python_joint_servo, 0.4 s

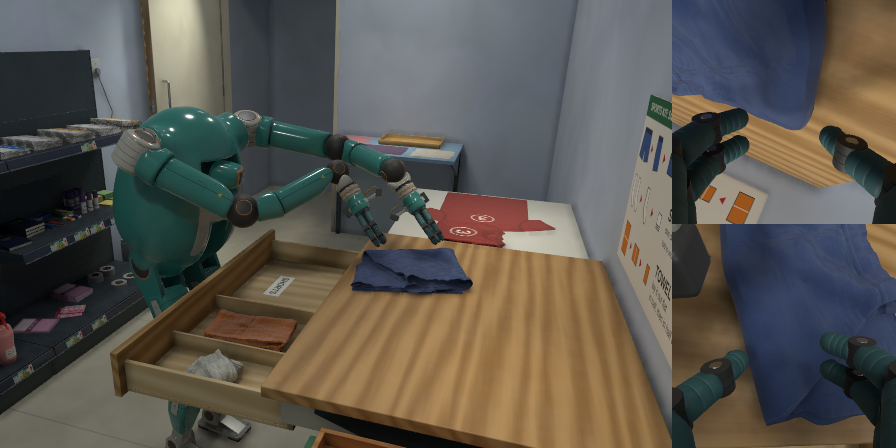R joints 77 -6 -32 64 -3 -90 116, 630 101 924, 67 -7 -74, 28 -90 34, 53, tips 0 -35 146, 12 34 146, -12 35 146. L joints 86 43 -63 61 57 -52 -23, 768 192 929, 67 -7 -74, -28 90 -34, 52, tips 0 35 146, 12 -34 146, -12 -34 147. Torso joints 458. Base. Camera 1216 -1248 1476, -45 83 -33, 87 49 3
right.servo_j([1.337, -0.105, -0.553, 1.117, -0.059, -1.568, 2.025])
right.gripper.move(0.053)
right.move_thumb(0.000, -0.035, 0.146)
right.move_index(0.012, 0.034, 0.146)
right.move_middle(-0.012, 0.035, 0.146)
left.servo_j([1.498, 0.755, -1.100, 1.062, 0.988, -0.908, -0.394])
left.gripper.move(0.052)
left.move_thumb(0.000, 0.035, 0.146)
left.move_index(0.012, -0.034, 0.146)
left.move_middle(-0.012, -0.034, 0.147)
torso.move(0.458)
base.move(0.000, 0.000, 0.000)

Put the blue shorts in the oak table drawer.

right.servo_j([1.318, -0.119, -0.574, 1.070, -0.089, -1.525, 2.050])
right.move_thumb(0.000, -0.036, 0.146)
left.servo_j([1.466, 0.733, -1.103, 1.042, 0.970, -0.859, -0.403])
left.move_middle(-0.012, -0.035, 0.146)
